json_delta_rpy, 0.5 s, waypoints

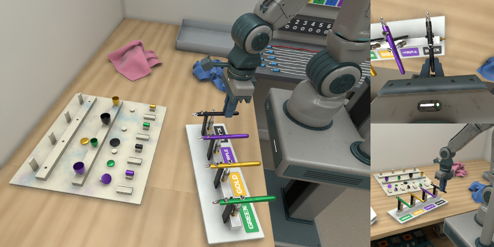R 346 134 909, 1 1 -100, 26 -96 -1, 11. Base. Camera 441 654 1341, 3 -72 -70, -99 -13 9

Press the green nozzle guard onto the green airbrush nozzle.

{"arm": {"position": {"x": 0.6, "y": -1.8, "z": 8.8}, "grip": 0.22}}
